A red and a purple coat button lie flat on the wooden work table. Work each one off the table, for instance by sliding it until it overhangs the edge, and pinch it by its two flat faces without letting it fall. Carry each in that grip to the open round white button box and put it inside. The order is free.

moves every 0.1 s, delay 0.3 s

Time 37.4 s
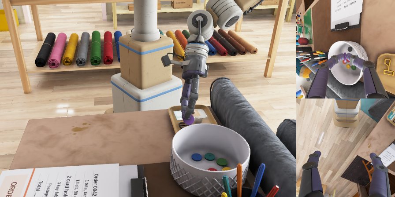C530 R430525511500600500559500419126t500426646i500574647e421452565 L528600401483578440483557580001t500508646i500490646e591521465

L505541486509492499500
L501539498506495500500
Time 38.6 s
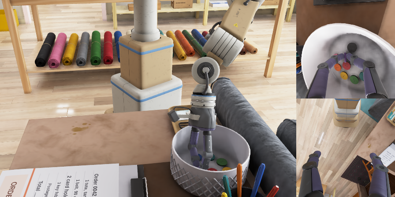C530 R430525511500600500559500419126t500426646i500574647e421452565 L534627386494589456470541586003t500509646i500489647e570536456

hold
hold
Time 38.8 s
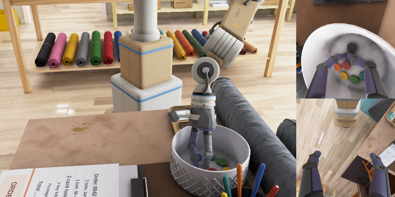C530 R430525511500600500559500419126t500426646i500574647e421452565 L534627386494589455470541586008t500512645i500488646e570536456

Lt500501501
hold
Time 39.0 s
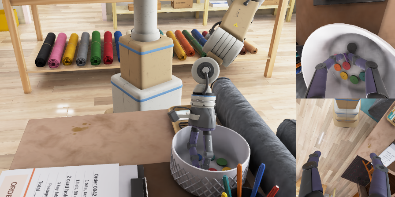C530 R430525511500600500559500419126t500426646i500574647e421452565 L534627386494589455470541586010t500513645i500486646e570536456

hold
hold
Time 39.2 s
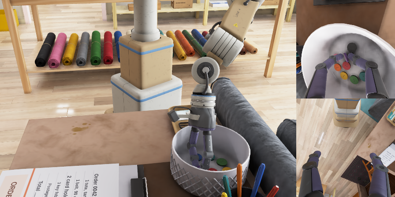C530 R430525511500600500559500419126t500426646i500574647e421452565 L534627386494589455470541586011t500514646i500486646e570536456

hold
L500496502
